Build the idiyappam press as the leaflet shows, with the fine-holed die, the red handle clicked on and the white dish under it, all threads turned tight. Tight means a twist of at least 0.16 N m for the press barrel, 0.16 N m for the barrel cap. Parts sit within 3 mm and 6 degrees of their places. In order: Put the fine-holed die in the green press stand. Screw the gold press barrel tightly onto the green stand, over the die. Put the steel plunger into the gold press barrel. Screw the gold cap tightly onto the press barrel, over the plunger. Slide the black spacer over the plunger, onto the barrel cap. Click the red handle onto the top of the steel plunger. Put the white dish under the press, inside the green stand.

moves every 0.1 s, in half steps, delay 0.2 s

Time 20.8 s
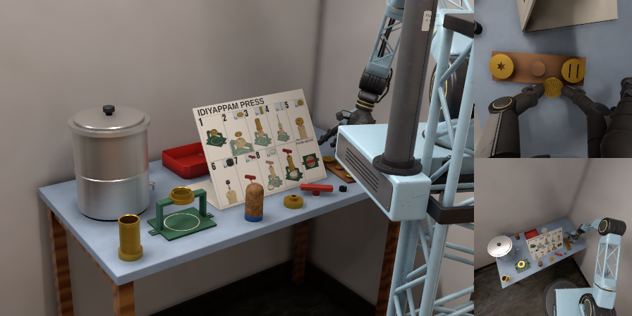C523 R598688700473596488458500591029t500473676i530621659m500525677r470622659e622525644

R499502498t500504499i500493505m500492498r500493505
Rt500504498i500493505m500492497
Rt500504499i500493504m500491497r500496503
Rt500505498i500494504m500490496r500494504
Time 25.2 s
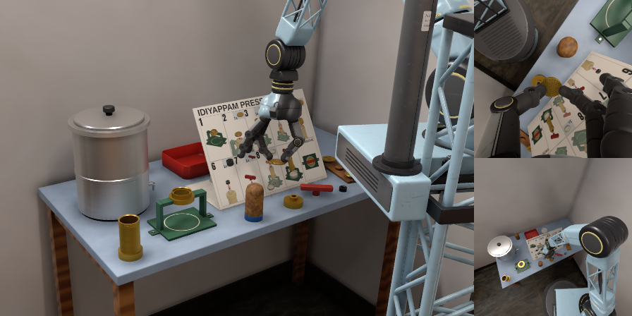C523 R529654619497599490404500529022t500476675i530595676m500521677r470594676e572482592

R394506453506456500500
R393506452507454501500
R393506452505454502500
R393506452505456502500
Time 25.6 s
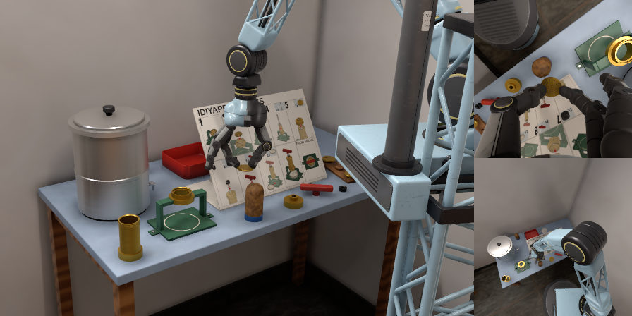C523 R506655609501600494400500497022t500476675i530595676m500521677r470594676e558486584

R395508451503456503500
R405510453503460503500
R418512460503466503500
R435510469502472504500
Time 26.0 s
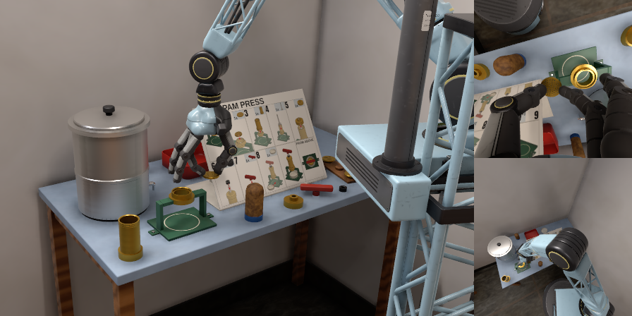C523 R483657598501600498407500463022t500476675i530595676m500521677r470594676e546492579

R452510479501480502500
R472506490500488500500
R490502496
hold
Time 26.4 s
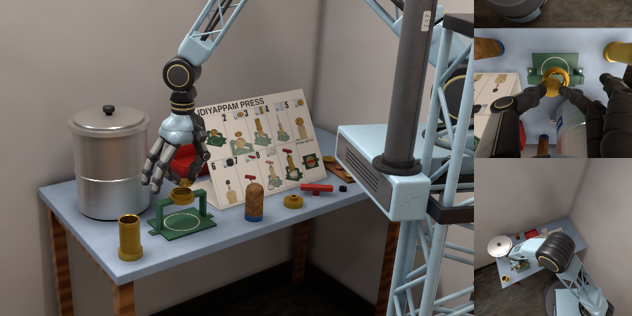C523 R468659591500600500417500444022t500476675i530595676m500521677r470594676e538498577

hold
hold
hold
R502500499
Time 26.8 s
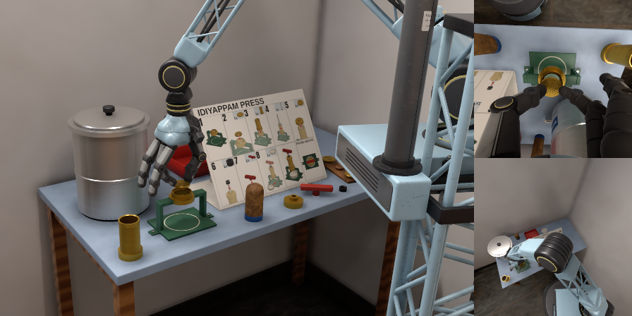C523 R467660590500600500418500442022t500476675i530595676m500521677r470594676e537499577

R501504497501500502500
R501508497
R501510497
R502510499
R502512499
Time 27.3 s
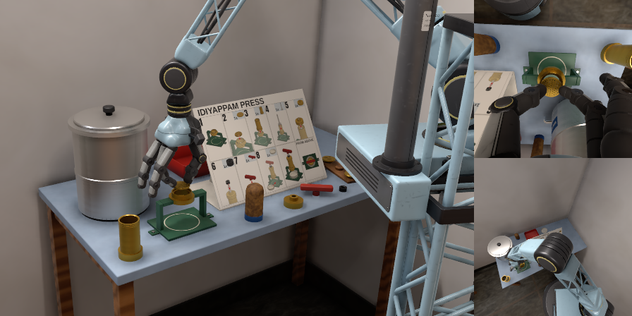C523 R467661590500600500418500443022t500476675i530595676m500521677r470594676e537499577

R502510499
R500508500
R500506500
R500506500
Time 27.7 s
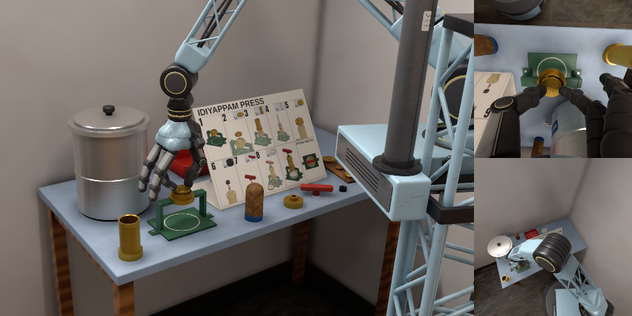C523 R467663590500600500418500443022t500476675i530595676m500521677r470594676e536501577

R500506500
R500504500
R500504500
R500498500
